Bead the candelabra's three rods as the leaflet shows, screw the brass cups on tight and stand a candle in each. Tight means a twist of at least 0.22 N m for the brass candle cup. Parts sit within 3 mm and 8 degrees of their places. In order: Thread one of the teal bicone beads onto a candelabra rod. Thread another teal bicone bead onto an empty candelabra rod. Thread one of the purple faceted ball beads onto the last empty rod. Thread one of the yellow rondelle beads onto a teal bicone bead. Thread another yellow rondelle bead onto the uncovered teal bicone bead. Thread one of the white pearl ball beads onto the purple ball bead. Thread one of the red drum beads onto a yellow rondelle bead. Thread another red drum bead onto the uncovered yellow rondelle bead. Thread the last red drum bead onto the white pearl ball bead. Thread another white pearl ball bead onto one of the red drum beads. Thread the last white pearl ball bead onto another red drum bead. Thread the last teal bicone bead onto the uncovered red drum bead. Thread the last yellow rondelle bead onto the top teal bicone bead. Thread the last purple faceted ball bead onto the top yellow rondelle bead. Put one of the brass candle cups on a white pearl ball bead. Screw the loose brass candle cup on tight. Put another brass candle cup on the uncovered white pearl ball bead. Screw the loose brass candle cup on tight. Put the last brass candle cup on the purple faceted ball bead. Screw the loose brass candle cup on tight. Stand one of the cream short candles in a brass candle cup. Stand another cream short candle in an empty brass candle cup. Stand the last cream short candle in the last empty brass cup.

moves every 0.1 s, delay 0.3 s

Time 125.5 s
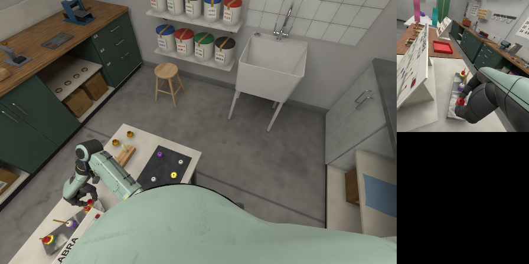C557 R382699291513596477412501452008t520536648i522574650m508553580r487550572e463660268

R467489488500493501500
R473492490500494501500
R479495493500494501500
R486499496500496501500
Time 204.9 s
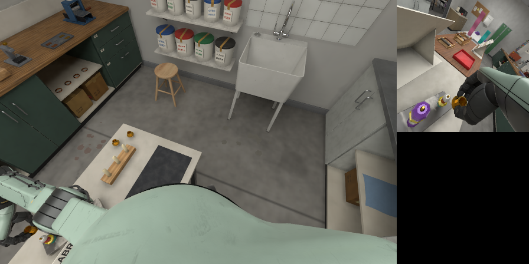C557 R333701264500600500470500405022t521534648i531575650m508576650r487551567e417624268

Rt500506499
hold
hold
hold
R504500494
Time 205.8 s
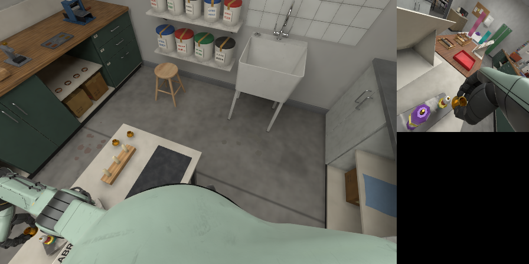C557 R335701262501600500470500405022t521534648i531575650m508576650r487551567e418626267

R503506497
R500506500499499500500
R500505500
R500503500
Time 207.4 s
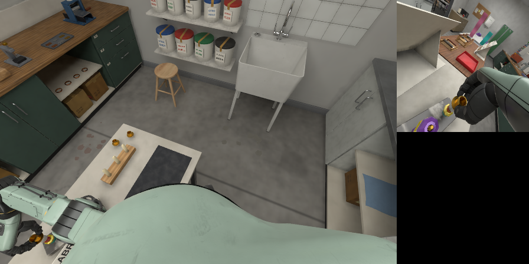C557 R338706258500600500471500404022t521535648i531575650m508576649r487551567e423634264

R499501501500511500500
R499501501500522500500
R500501500500526500500
R500501500500527500500
R500501501500530500500
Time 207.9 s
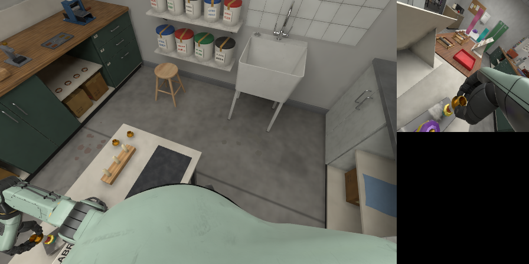C557 R338706258501600500460500408021t520535648i531575650m509575650r487551567e425637263

R500501501500532500500t502509498m499495498
R500501501500534501500
R500500501501533501500
R500500500501531500500
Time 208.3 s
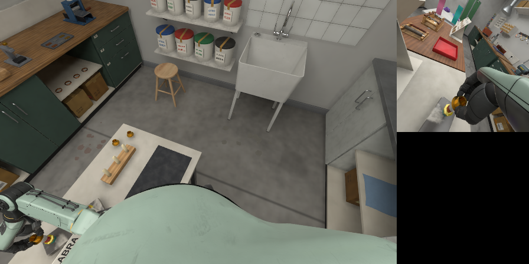C557 R338706258501600499425500434021t519535648i531575650m509575650r487551567e438649258

R499501500500531500500
R499501501500530501500
R500500501501529501500
R500500500501529500500
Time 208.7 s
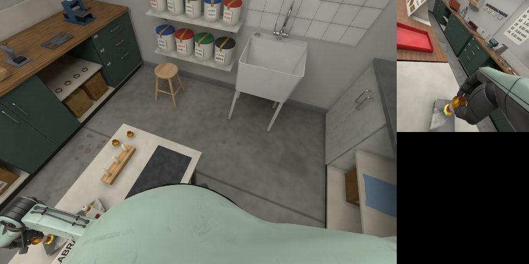C557 R338706258501600499403501477021t519535648i531575650m508575649r487551567e449657252

R499501500501529500500
R500501500501529500500
R500500500500530500500
R500500500500530499500
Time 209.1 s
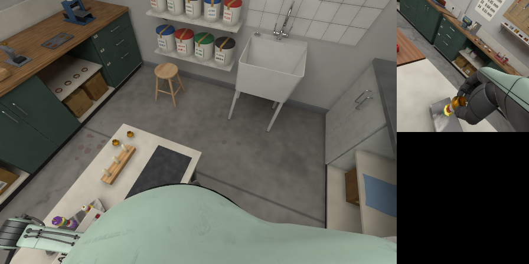C557 R338706258500600499403500523021t519534648i531575650m508574649r487551567e453660246

R500500500501530499500
R500501500501533500500
R500500501500535500500
R500500501500535499500
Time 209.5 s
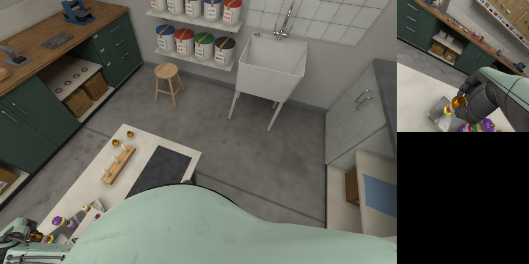C557 R339705258500600499427500568021t519534648i531575650m508574649r487551567e449658241

R500501500500535499500
R500501500500535499500t503510498i499495499m500497499
R500500500500532499500
R500500500500526498500
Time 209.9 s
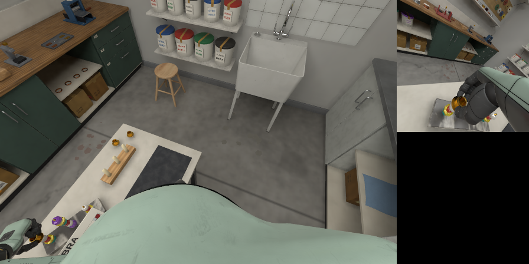C557 R338706258499600499473500596021t519534648i531574650m508574649r487551567e437650236

R500500501500520498500
R500501501500517499500
R500501501499517500500
R500500501499517500500
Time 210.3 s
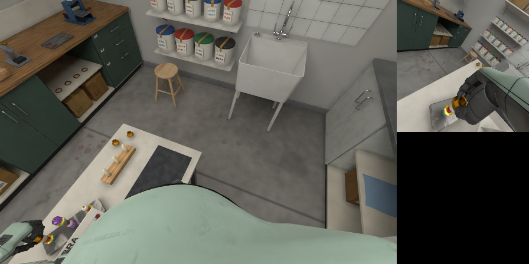C557 R338705258500600500511500599021t519534648i531574650m508574649r487551567e426641234

R500501501499516499500t503507499i499497499m500497499
R501501500499510499500t501502500i500499500m500499500
R501500500t500499500i500501500m500501500
hold
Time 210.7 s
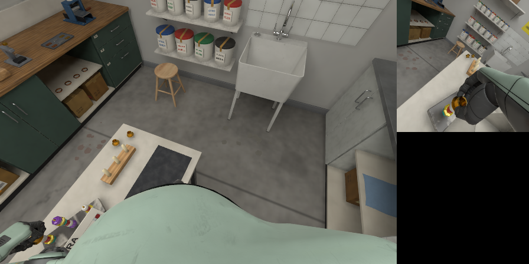C557 R338705258499600500536500593021t519534648i531574650m508574649r487551567e417630234

Ri500501500m500501500
Rt500499500i500501500m500502500
Rt500497500i500504500m500504500
Rt500494500i500508500m500507500r500498504
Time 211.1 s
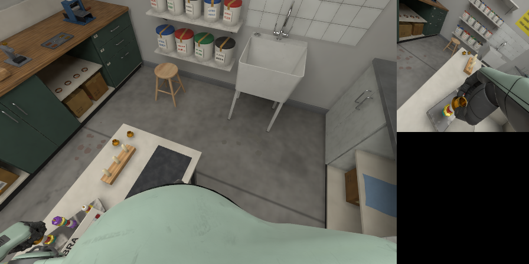C557 R339705258500600500541500591024t519532649i531575650m508575650r487551567e413625234

Rt501495500m500506500r500497507
Rt501499500r500497508
Rr500499507
R500500500500499500500r500500505
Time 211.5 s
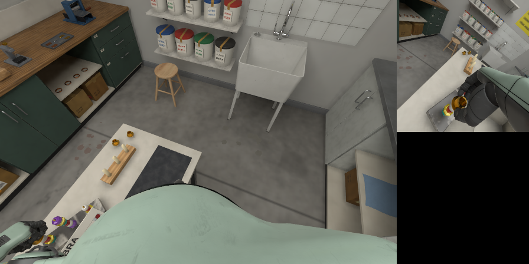C557 R339706258500600500541500591034t519528649i531581650m508581650r487550570e413625234

R500500500500492500500t500501500
R500500500500486500500r500500502
R501500500500484500500
R500500500500483500500
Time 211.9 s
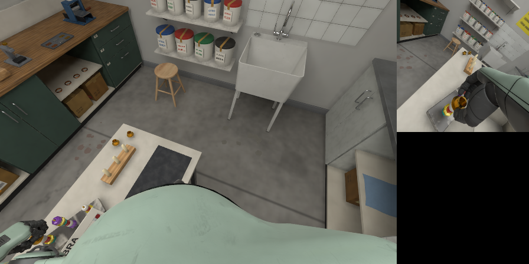C557 R339705258500600500539500592036t520528649i531584650m508583650r487548578e413625234

R501501500501483500500
R501500501501482501500
R500500500500476501500
R500500500500469500500
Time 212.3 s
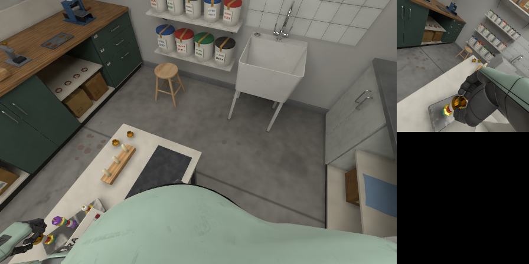C557 R339705257501600500511500599036t520529649i531584650m508583650r487548580e424639234

R501500501500466500500
R501500501500465501500
R500500500499465501500
R500500500499466501500
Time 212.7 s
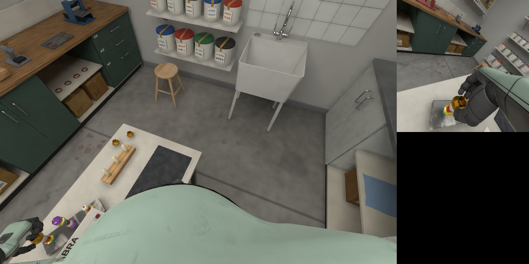C557 R339705258501600500467500594036t520529649i531584650m508583650r487548580e438651236

R500500500500467501500
R500500500500469501500
R500500500499470501500
R500501500499470500500
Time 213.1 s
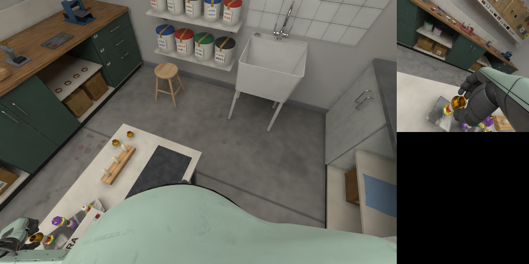C557 R339705258501600500428500569036t520529649i531584650m508583650r487548580e448657240

R500500501499470500500
R500500501499471501500
R500500500499471501500
R500500500499470500500
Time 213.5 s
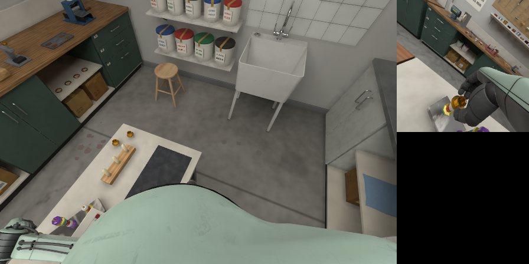C557 R339705258501600501404500529036t520529649i531584650m508583650r487548580e453660244

R499500500498470499500
R499500500498470499500
R499500501499468500500
R500500501499467500500
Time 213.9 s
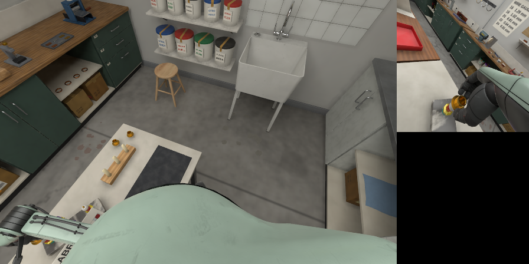C557 R339705258500600501401500483036t520529649i531584650m508583650r487548580e452659249

R500499500499467499500
R500499499499467499500
R499499500499467499500
R500499500499471499500t500503500i500495500m500497500
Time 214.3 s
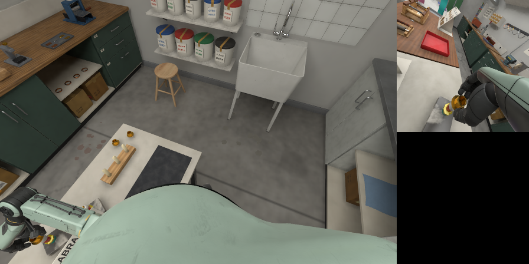C557 R339705258500600501426500433036t520529649i531584650m508583650r487548580e440651257

R500499500499478499500t500507500i500494500m500494500
R500499500499483499500t500510500i500494500
R500499500500485500500t500504500i500494500m500495500
R501499499500485500500t500499500m500496500
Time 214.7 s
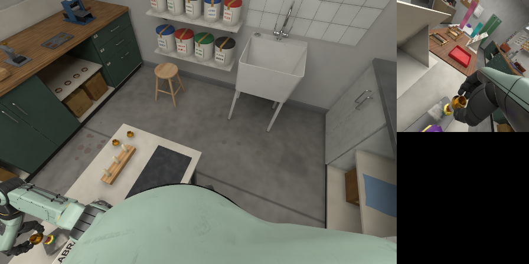C557 R339705258500600500458500409032t520530649i531581650m508582650r487548580e430642261

R500499499500484500500t500502499i499497499m501500500
R500500500500486499500t500508498i499497498m500499499r500500498
Rt500510498r500500496
R500498500500499500500
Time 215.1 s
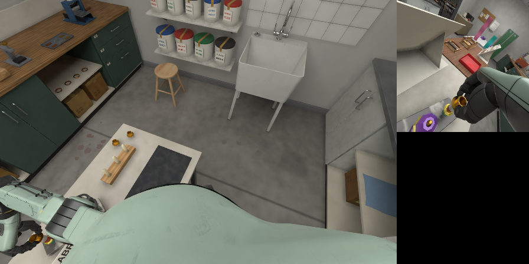C557 R338705257500600500485500401023t520534649i531576651m508576650r487548580e418628265

R501498500i500496499m500498499r500500496
Rr500500497
Ri499495499m500497499r500500497
R500499500500502500500t500509498m500496499r500501497
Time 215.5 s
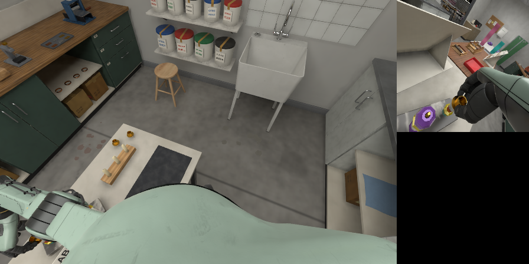C557 R339705258500600500491500400022t520536649i531577650m508577650r487548576e415623265

R500499500500508500500r500501497
R500499500500514500500r500501497
R500499500500516500500i499495499r500501497
R500499500500516500500t502510497m500496498
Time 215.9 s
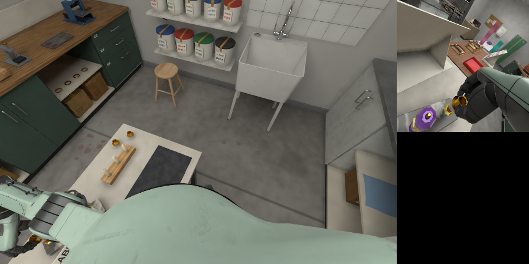C557 R339705258500600500488500401022t520536649i531577650m508577650r487549572e416624265

R500499500500516501500
R500499500500517501500r500502499
R500499500500523500500
R500499500500530500500
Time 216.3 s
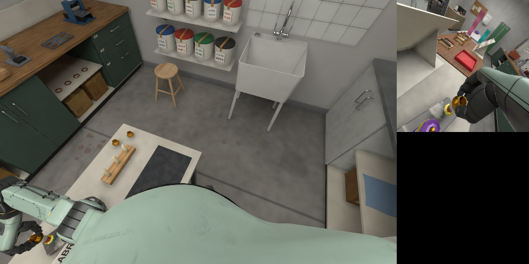C557 R339705258500600500461500408021t519536648i531576650m508577649r487550568e427639262

R500499500500532500500
R500499500500533500500
R500499500501533500500
R500499500501533500500
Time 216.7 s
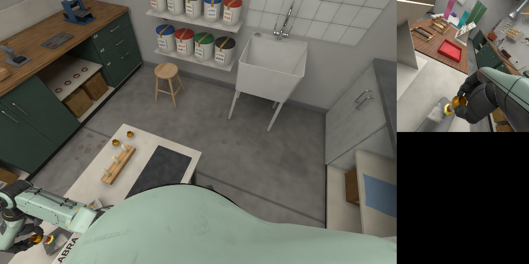C557 R339705258501600499431500428021t519536648i531576650m508577649r487552568e436647259

R500499500501532501500
R500499500500530501500
R500500500500530500500
R499500500501530500500
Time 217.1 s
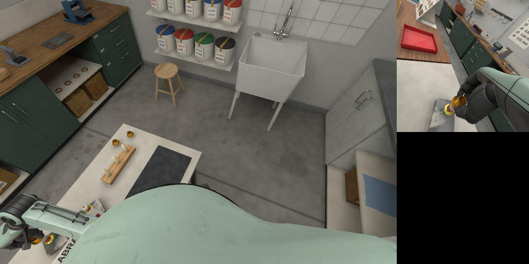C557 R339705258501600500404501471021t519536648i531576650m508577649r487552568e448656253

R499499500501530500500
R500499500500530500500
R500500501500530499500
R500500501501531499500
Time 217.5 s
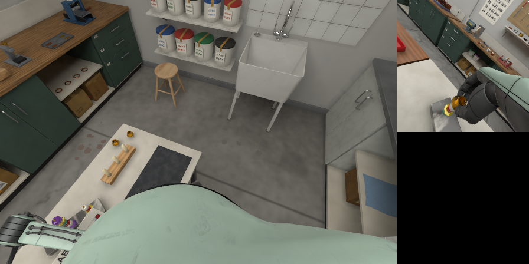C557 R339705258500600500401500517021t519536648i531576650m508576649r487552568e454660247

R500500500501531499500
R500500500500531499500
R500500501500533499500
R500500501501535499500
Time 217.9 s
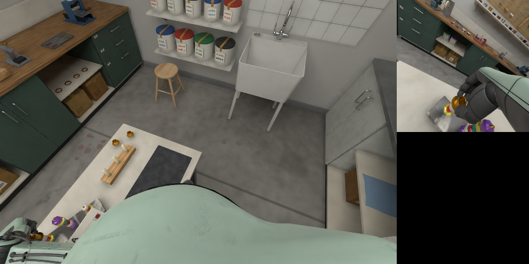C557 R339705258500600500420500560021t519536648i531576650m508576649r487552568e452659242

R500500501501535499500
R500500501500535499500
R500500501500535499500t503511498m500498500
R501500501500531498500
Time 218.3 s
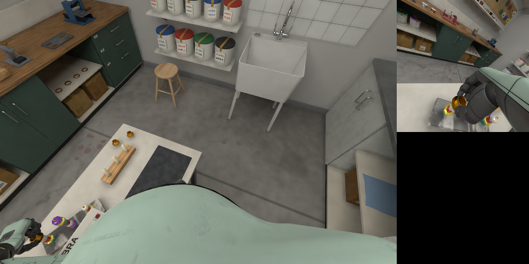C557 R339705257499600500460500592021t519535648i531575650m508576649r487552568e443654238

R501500501499524498500
R501500501499519499500
R501500501500517499500
R501500501499517499500
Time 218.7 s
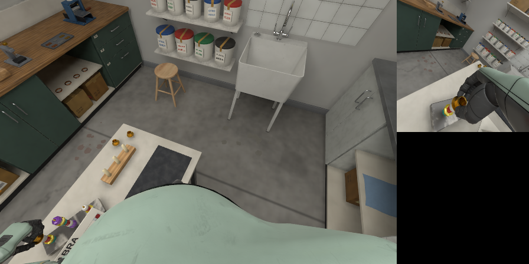C557 R339705257499600500511500599021t518535649i531575650m508576649r487552568e425640234

R501500501499517499500t504510498m500498499
R501500501499512499500t502504499i500498499m500499499
R501500501499505499500t500499500i500500499m499500500
Ri500501500m500501500
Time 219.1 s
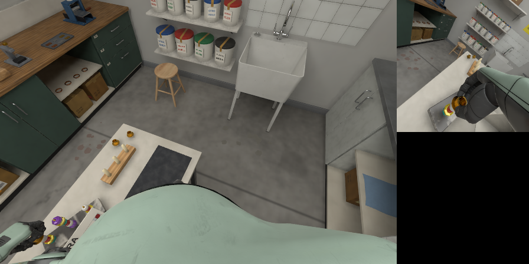C557 R338705257499600500534500594021t519535649i531575650m508576649r487552568e418632234

R502500501t500499500
Ri500502501m501501500
Rt500499500i500502500m500502500
Rt500496499i500506500m500506500r500499502
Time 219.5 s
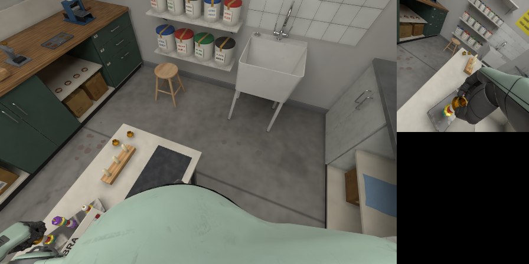C557 R338705257499600500541500591024t518533649i531576650m508577649r487552568e413625234

Rt501495500i500506500r500498506
Rt501496500r500497508
Rt501499500r500498508
Rr500499506
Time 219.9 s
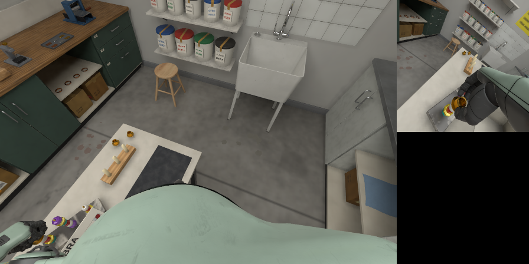C557 R339705258500600500541500591032t518530649i531581650m508581649r487551569e413625234

R500500500500495500500
R500500500500488500500
R501500500500484500500r500500501
R501500500500483500500
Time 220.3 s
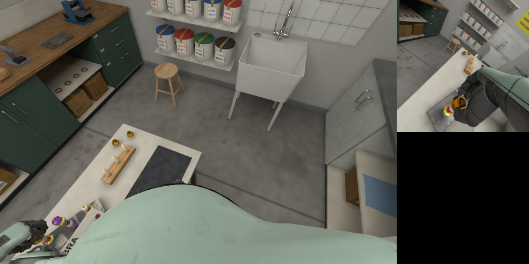C557 R339705258500600500540500592036t519528649i531584650m508583649r487548578e413625234

R500500500500483500500
R500500500501483500500
R500501500500478501500
R501501500500471501500
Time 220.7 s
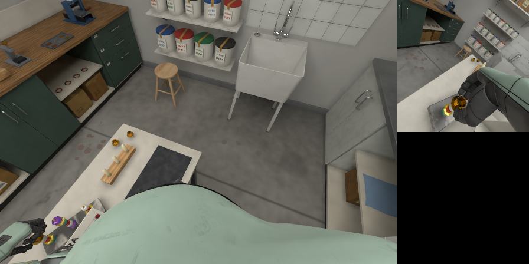C557 R339705257500600499517501599036t519528649i531584650m508583649r487548580e422636234

R501500501500467500500
R501500501500465500500
R501500500500464501500
R500500500500465501500
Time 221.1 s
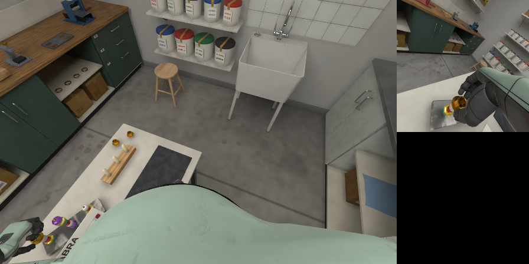C557 R339705257501600500478500598036t519528649i531584650m508583649r487548580e434647235

R500500500499467501500
R500500500499469501500
R500501500499469501500
R500501500499470501500
